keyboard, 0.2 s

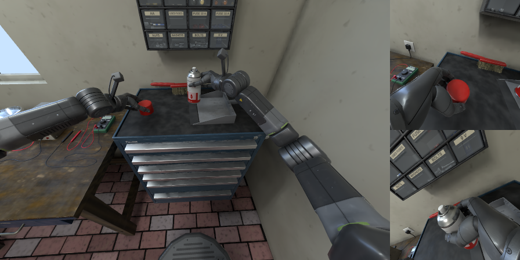R -3 257 591, -88 38 28, 30 0 95, 58, tips 15 12 124, 20 84 125, 4 85 125, -13 84 121, -27 80 109. L -235 342 513, 60 70 39, 54 0 -84, 58, tips 16 -12 125, 21 -84 125, 4 -84 125, -12 -79 121, -27 -78 109. Camera 418, 0 69 72, 100 0 0

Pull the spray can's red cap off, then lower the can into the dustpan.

R> d43 r1 w3 e3 x15 thumb -1 0 1 L> x15
